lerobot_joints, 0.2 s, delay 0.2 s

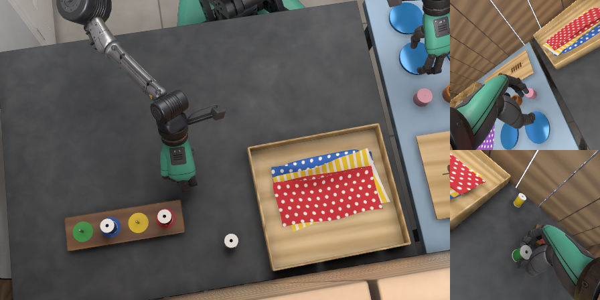R joints 14 60 -4 105 40 -69 38, 520 -433 33, 0 0 -100, 94 -35 0, 24, tips 15 26 124, 24 65 126, 6 65 125, -10 40 62, -21 39 56. L joints 65 53 -53 114 50 -78 42, 541 173 124, -1 0 -100, -99 17 1, 46, tips 15 -16 124, 24 -77 125, 6 -77 125, -10 -40 66, -21 -39 59. Torso joints 220. Base. Camera 793 -482 1327, -21 12 -97, 46 89 1
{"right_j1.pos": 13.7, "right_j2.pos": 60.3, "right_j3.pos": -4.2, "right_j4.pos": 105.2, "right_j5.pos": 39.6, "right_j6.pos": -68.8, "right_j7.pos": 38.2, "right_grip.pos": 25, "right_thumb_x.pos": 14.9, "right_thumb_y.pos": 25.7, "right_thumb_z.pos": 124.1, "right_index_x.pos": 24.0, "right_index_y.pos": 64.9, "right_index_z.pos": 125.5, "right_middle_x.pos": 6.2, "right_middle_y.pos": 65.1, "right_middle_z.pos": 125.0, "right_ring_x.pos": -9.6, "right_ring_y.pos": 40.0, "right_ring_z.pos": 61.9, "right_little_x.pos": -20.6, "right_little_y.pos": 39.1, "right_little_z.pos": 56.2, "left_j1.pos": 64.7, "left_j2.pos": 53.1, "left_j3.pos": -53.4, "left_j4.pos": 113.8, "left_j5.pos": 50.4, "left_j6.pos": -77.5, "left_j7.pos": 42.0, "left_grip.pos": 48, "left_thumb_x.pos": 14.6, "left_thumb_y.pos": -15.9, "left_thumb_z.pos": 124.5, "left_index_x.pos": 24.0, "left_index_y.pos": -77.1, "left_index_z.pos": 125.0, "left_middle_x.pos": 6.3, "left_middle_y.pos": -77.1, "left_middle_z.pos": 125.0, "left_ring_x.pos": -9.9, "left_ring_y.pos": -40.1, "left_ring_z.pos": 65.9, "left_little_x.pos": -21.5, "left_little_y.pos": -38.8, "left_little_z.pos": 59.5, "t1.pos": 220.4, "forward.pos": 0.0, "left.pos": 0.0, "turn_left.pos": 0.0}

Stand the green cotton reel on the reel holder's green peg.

{"right_j1.pos": 15.2, "right_j2.pos": 61.7, "right_j3.pos": -2.9, "right_j4.pos": 106.8, "right_j5.pos": 41.8, "right_j6.pos": -71.8, "right_j7.pos": 38.1, "right_grip.pos": 10, "right_thumb_x.pos": 16.9, "right_thumb_y.pos": 43.7, "right_thumb_z.pos": 119.1, "right_index_x.pos": 22.5, "right_index_y.pos": 54.4, "right_index_z.pos": 122.5, "right_middle_x.pos": 6.1, "right_middle_y.pos": 58.6, "right_middle_z.pos": 122.5, "right_ring_x.pos": -9.6, "right_ring_y.pos": 40.5, "right_ring_z.pos": 57.9, "right_little_x.pos": -20.6, "right_little_y.pos": 39.6, "right_little_z.pos": 53.2, "left_j1.pos": 64.7, "left_j2.pos": 53.1, "left_j3.pos": -53.4, "left_j4.pos": 113.8, "left_j5.pos": 50.4, "left_j6.pos": -77.5, "left_j7.pos": 42.0, "left_grip.pos": 48, "left_thumb_x.pos": 14.7, "left_thumb_y.pos": -15.8, "left_thumb_z.pos": 124.5, "left_index_x.pos": 24.0, "left_index_y.pos": -77.1, "left_index_z.pos": 125.0, "left_middle_x.pos": 6.3, "left_middle_y.pos": -77.2, "left_middle_z.pos": 124.9, "left_ring_x.pos": -10.3, "left_ring_y.pos": -40.3, "left_ring_z.pos": 65.6, "left_little_x.pos": -20.9, "left_little_y.pos": -38.9, "left_little_z.pos": 59.2, "t1.pos": 220.4, "forward.pos": 0.0, "left.pos": 0.0, "turn_left.pos": 0.0}
